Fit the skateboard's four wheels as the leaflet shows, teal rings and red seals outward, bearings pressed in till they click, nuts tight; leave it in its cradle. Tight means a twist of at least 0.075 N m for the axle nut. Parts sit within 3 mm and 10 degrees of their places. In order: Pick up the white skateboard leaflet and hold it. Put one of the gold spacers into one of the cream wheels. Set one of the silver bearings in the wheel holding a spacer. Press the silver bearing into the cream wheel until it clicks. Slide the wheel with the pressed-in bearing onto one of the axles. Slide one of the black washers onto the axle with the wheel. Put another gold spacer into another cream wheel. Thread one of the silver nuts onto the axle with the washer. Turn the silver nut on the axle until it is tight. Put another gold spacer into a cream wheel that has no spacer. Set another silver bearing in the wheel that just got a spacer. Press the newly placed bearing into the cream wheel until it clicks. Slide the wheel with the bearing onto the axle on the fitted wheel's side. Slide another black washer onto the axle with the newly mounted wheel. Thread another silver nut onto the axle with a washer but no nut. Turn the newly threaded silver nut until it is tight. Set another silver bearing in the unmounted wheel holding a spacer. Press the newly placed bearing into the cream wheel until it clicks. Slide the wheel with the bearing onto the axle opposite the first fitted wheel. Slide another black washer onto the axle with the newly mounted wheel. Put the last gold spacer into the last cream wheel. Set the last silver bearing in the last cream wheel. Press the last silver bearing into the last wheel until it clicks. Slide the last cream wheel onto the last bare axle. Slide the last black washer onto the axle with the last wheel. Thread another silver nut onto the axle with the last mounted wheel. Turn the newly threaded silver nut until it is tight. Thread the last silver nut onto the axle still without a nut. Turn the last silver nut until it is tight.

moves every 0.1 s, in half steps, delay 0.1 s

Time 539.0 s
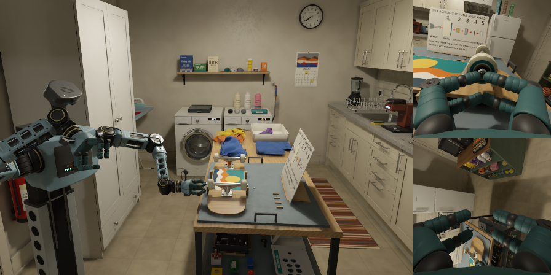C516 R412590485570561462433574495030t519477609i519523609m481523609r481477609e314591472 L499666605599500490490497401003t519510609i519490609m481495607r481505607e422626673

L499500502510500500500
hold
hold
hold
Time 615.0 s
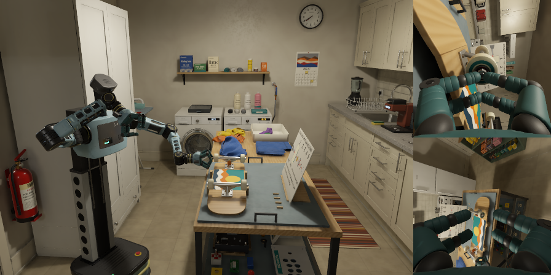C516 R422590590569561462433574496030t519477609i519523609m481523609r481477609e325591579 L510663700600500490496407465003t519509609i519490609m481494607r481505608e434634773

L501514513627500488500
L500508510582500492500
Li500511492
hold
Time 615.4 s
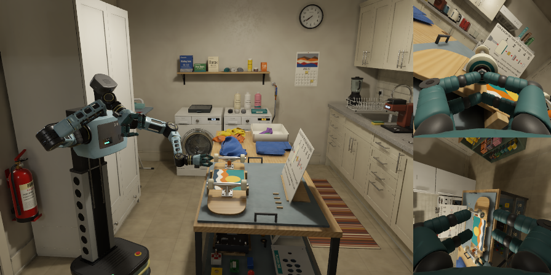C516 R422590590569561462433574496030t519477609i519523609m481523609r481477609e325591579 L510665702600500490492448415003t519509609i519490609m481494607r481505608e435632773

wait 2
Lt500494496i500508494m500506495r500494495
L500500500496500502500t500498498i500503498m500502498r500498498
L500498497486500502500t500501500i500499500m500499500r500501500
L500496497470500503500t500504500i500497500m500497500r500503500
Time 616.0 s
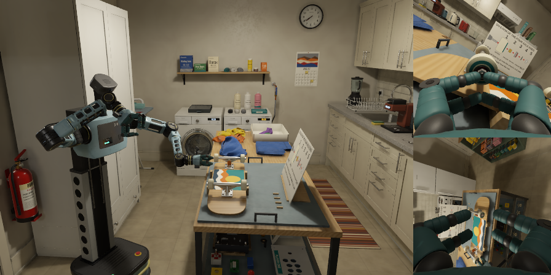C516 R422590590569561462433574496030t519477609i519523609m481523609r481477609e325591579 L510665702600500491492449414003t519509609i519490609m481493608r481505608e435632773

L499492492435500505500t500506500i500494500m500495500r500505500e500506497
L498486489398500508500t500507500i500490500m500491500r500510500
L497482488371500511500i500492500m500492501
L497478490360500513500i500497500r500507501
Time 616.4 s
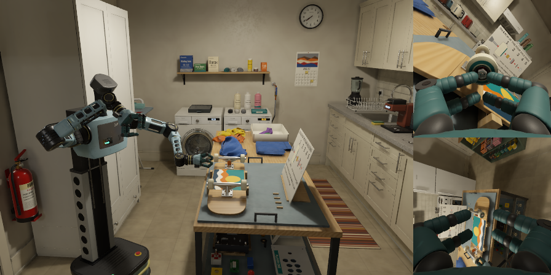C516 R423590590569561462433574496030t519477609i519523609m481523609r481477609e325592579 L510664701600500490494420440016t519516609i519484609m481487608r481512608e434633773

L498476496359500511500m500497501r500504501
L499476502357500513500
L498476506357500513500e487516511
L499478509356500512500e486514512
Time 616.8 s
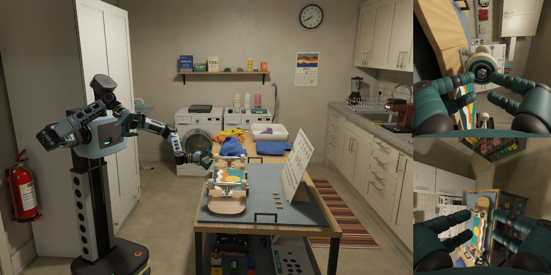C516 R422590590569561462433574496030t519477609i519523609m481523609r481477609e325592579 L510660700600501490502401515019t519517609i519482609m481483609r481517609e432637775

L499480514356500512500e486514512
L500482517356498512500e485516514
L500486520357500513500
L500488520357500513500
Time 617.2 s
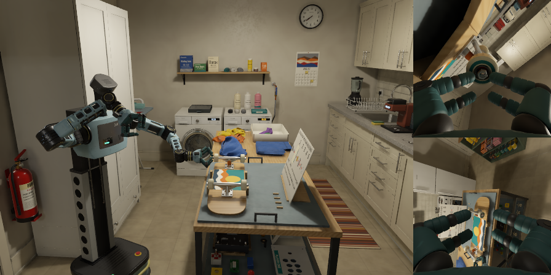C516 R422590590569561462433574496030t519477609i519523609m481523609r481477609e325592579 L510658702600500490508436576019t519517609i519482609m481483609r481517609e430638777

L501494523359500511500
L501498523356500512500
L500504524356498512500
L501508523356500512500e476524510
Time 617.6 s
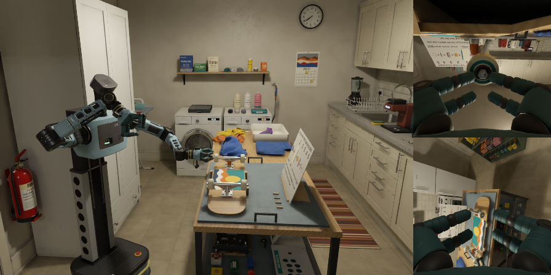C516 R422590590569561462433574496030t519477609i519523609m481523609r481477609e325592579 L511656705599500490510511599019t519517609i519482609m481483609r481517609e426642780

L500512520357500513500e476524505
L500514517357500513500e476528502
L499518512357500513500e474536496
L499520509364498511500e471538492
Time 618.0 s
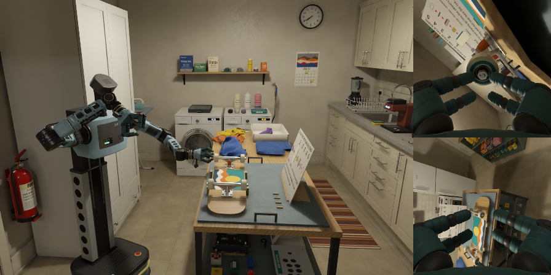C516 R422590590569561462433574496030t519477609i519523609m481523609r481477609e325592579 L511659708599501490505586551019t519517609i519482609m481483609r481517609e421647781

L498514506401498507500
hold
hold
hold
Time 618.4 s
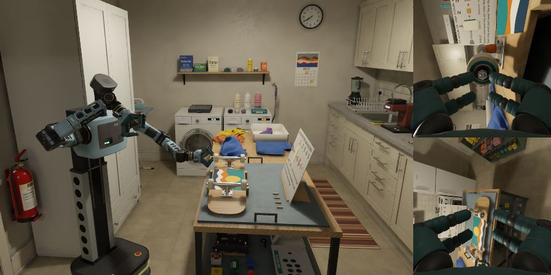C516 R422590590569561462433574496030t519477609i519523609m481523609r481477609e325591579 L511661709600500490500600501019t519517609i519482609m481483609r481517609e419651780

hold
hold
Lt500496500i500505500m500505500r500495500
hold
Lt500496500m500505500r500495500
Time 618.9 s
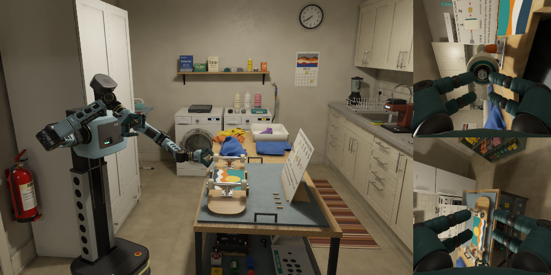C516 R422590590569561462433574496030t519477609i519523609m481523609r481477609e325591579 L511661709600500491500600500014t519515609i519485609m481486609r481514609e419651780

Lt500496500i500505500m500505500r500495500
Lt500496500i500505500m500505500r500495500
Lt500496500m500505500r500495500
Lt500501500i500499500m500505500r500495500
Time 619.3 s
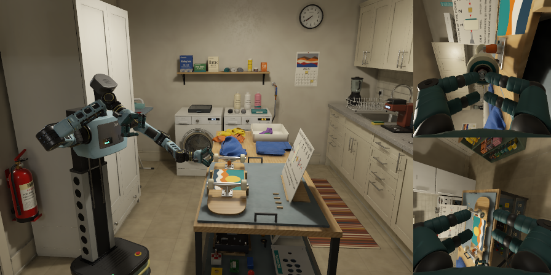C516 R422590590569561462433574496030t519477609i519523609m481523609r481477609e325591579 L511661709600500491500600500005t519511609i519490609m481491609r481509609e419651780

Li500499500m500505500r500495500
Lt500498498i500504497m500503497r500497497
hold
L497496500514500498500t500496499i500505498
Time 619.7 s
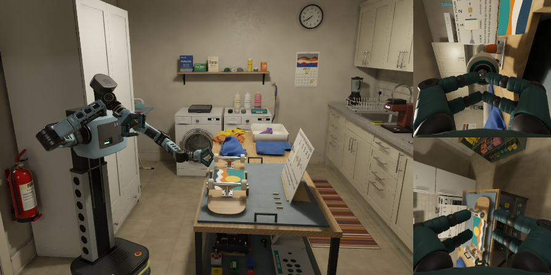C516 R422590590569561462433574496030t519477609i519523609m481523609r481477609e325591579 L511661709600500491500600501005t519511608i519490608m481494609r481506609e419651780

L498492499540500496500m500502498r500498498
L500488497576500493500i500504498m500503498r500497498
L499482494607500491500t500497498i500505497r500496498
L500480490631500489500i500506496m500504497r500496497
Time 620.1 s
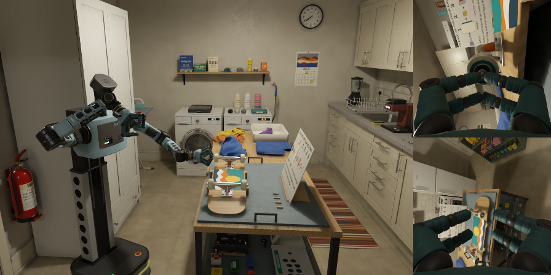C516 R422590590569561462433574496030t519477609i519523609m481523609r481477609e325591579 L511659709600500490503594533004t519510608i519490608m481494607r481506608e420648781

L499480487643500487500t500496498i500507496m500505497r500495497e531464498
L500484483647500488500e532466493
L500488480647500488500t500495497i500508495m500506496r500494496e531468488
L499492477647500488500e528474485
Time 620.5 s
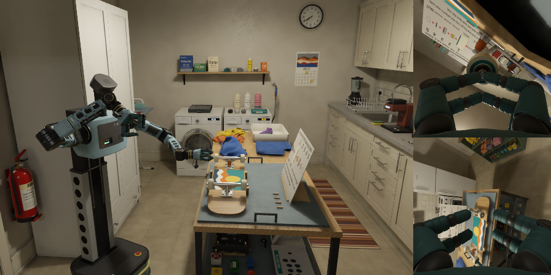C516 R422590590569561462433574496030t519477609i519523609m481523609r481477609e325592579 L511657706600500490509540591003t519510608i519491608m481494607r481506607e425643780

L499496477648500486500t500494496i500509494m500507495r500493495e526478482
L499502477648500486500e524480480
L499506477648500486500t500493495i500510492m500508494r500492494
L500510480647500488500
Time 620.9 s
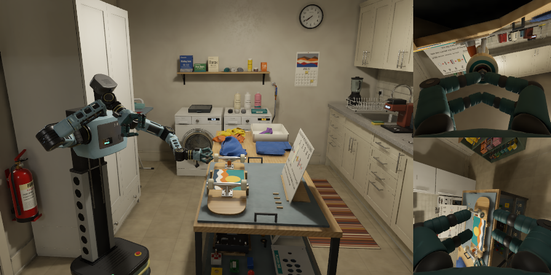C516 R422590590569561462433574496030t519477609i519523609m481523609r481477609e325591579 L510657703600500491509459591003t519510608i519491608m481495607r481505607e429639778

L500514483647502488500i500512491m500509493r500491493
L499518487647502488500
L500520490647502488500t500492494i500513490m500510492r500490492
L501522496647500485500e519478484
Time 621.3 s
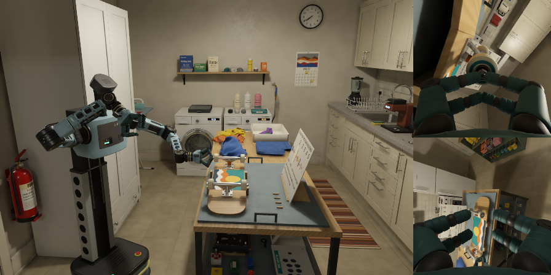C516 R422590590569561462433574496030t519477609i519523609m481523609r481477609e325591579 L510659700600501490504409540003t519510608i519491608m481495607r481505607e431638775

L500522500647500485500
L502520504640500487500
L501518508629500489500
L501514508610500491500
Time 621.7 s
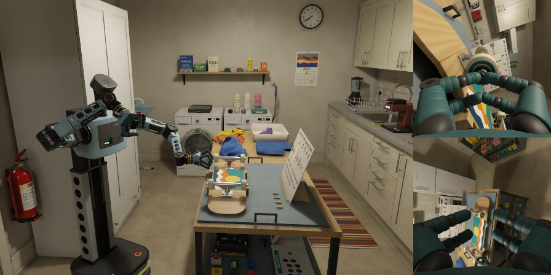C516 R422590590569561462433574496030t519477609i519523609m481523609r481477609e325592579 L510663700600500491496408461003t519510608i519491608m481495607r481505607e434634773

L501510508592500492500
L501508508573500494500
L501504506557500497500
L501502506541500498500
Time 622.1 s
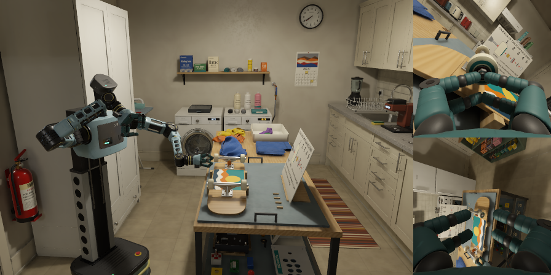C516 R422590590569561462433574496030t519477609i519523609m481523609r481477609e325592579 L510665702600500490492439421004t519510608i519490609m481495607r481505607e435632773

hold
hold
hold
hold
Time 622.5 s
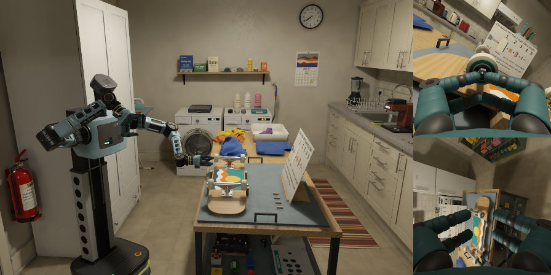C516 R422590590569561462433574496030t519477609i519523609m481523609r481477609e325592579 L510665702600500491492450414005t519510609i519490609m481495607r481505607e435631773

L499498502
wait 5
Lm500509492r500491492
Lm500508492r500492492
hold
Lt500496497i500507495m500502497r500498497
Lt500501500i500499500m500497501r500503501
Lt500503500i500497500m500494501r500505501
Lt500505500i500495500m500493501r500507501
Lt500507500i500492500m500489501r500511501
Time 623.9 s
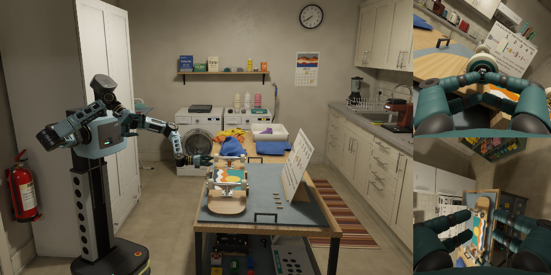C516 R422590590569561462433574496030t519477609i519523609m481523609r481477609e325592579 L510665702600500491492450414007t519512609i519489609m481491607r481508607e435631773

Lt500504500i500494500m500491501
Li500497500
Lm500497501r500503501
hold
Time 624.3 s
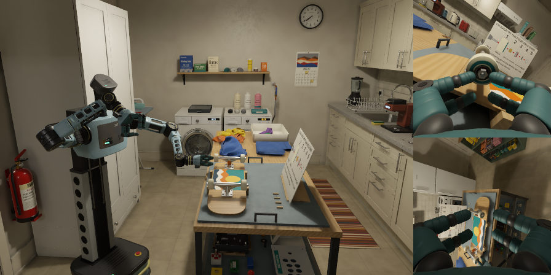C516 R422590590569561462433574496030t519477609i519523609m481523609r481477609e325592579 L511665702600500490492450414018t519517609i519483609m481482609r481518609e435631773

Lm500500501
hold
Lr500499500
Lm500501500
hold
Lt500503501i500497500m500498500r500502500
hold
Lt500503500
Lt500501500
L493498500
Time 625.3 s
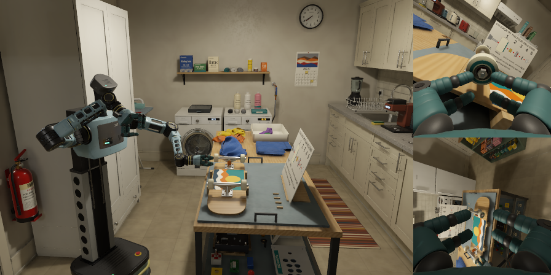C516 R422590590569561462433574496030t519477609i519523609m481523609r481477609e325592579 L510665702600500490492450414024t519520609i519480609m481480609r481520609e435631773

L477494501
L460486501498502503500
L447464499495502511500
L445438495490504517500
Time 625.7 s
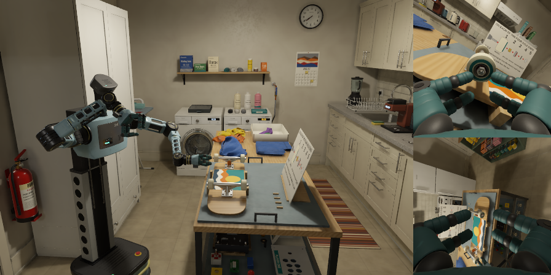C516 R422590590569561462433574496030t519477609i519523609m481523609r481477609e325592579 L506663702599502490492449414024t519520609i519480609m481480609r481520609e434630776

L450414491485504524500
L456400486482506529500
L458392482482506532500
L461388482481506533500
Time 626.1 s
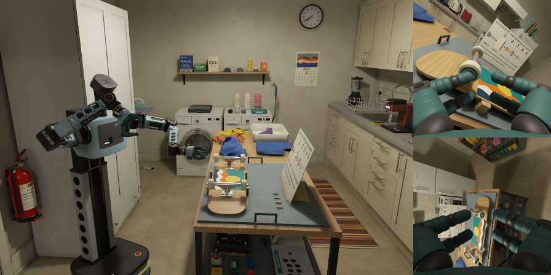C516 R422590590569561462433574496030t519477609i519523609m481523609r481477609e325592579 L498649700598516486499441419024t519520609i519480609m481480609r481520609e433624782

L461386482481506533500
L461384482481506533500
L460382484481508533500
L460380481480508535500
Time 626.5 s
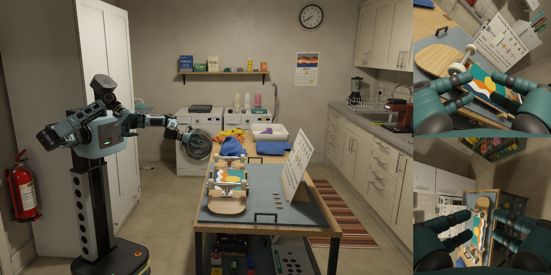C516 R422590590569561462433574496030t519477609i519523609m481523609r481477609e325592579 L492631697593533481508434426024t519520609i519480609m481480609r481520609e433616784

L460380481480508535500
L460380481479508536500e514450483
L458378482480508538500e513448475
L458378482480508538500
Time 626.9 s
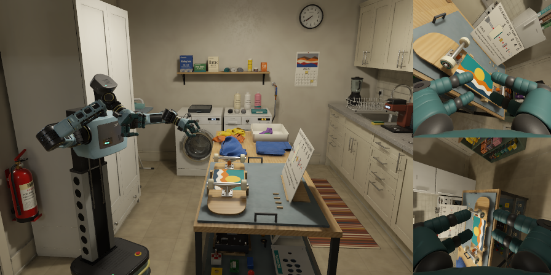C516 R422590590569561462433574496030t519477609i519523609m481523609r481477609e325592579 L486612694583548473519428433024t519520609i519480609m481480609r481520609e435609782

L458384482480508535500
L463396483482506532500
L472418487485506524500
L479440492490504517500
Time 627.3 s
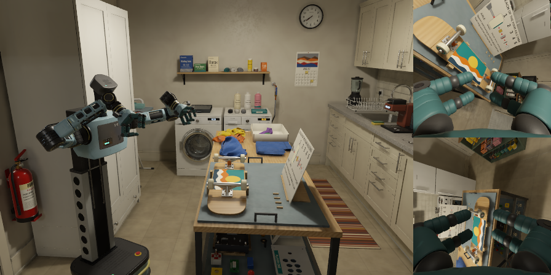C516 R422590590569561462433574496030t519477609i519523609m481523609r481477609e325592579 L480597691573558465529427439024t519520609i519480609m481480609r481520609e437603778

L488466496
L493484500
L497494500499500502500
hold
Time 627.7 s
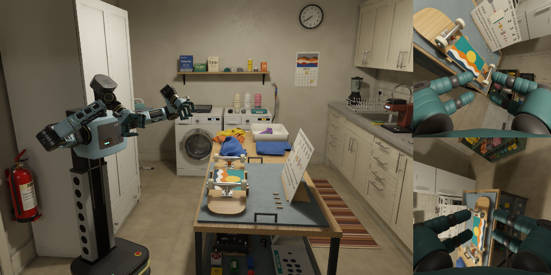C516 R422590590569561462433574496030t519477609i519523609m481523609r481477609e325592579 L478591690569561462533426441024t519520609i519480609m481480609r481520609e438600775

hold
hold
hold
hold
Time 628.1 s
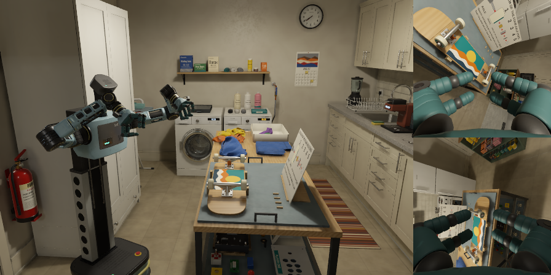C516 R422590590569561462433574496030t519477609i519523609m481523609r481477609e325592579 L478591690569562462533426441024t519520609i519480609m481480609r481520609e438600774

hold
hold
hold
hold
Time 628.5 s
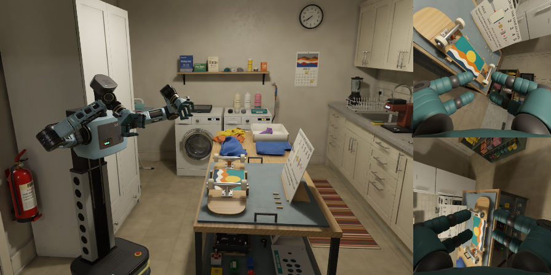C516 R422590590569561462433574496030t519477609i519523609m481523609r481477609e325592579 L478591690569562462533426441024t519520609i519480609m481480609r481520609e438600774

done
